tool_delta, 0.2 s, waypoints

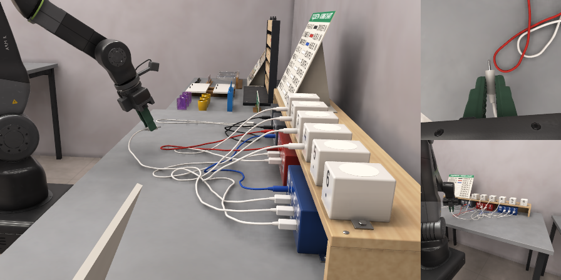R -166 293 1124, 36 89 26, 59 0 -81, 11. Base. Camera 362, 0 28 96, 100 -1 0

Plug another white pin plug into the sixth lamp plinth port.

R465542473489499520497 B500500500
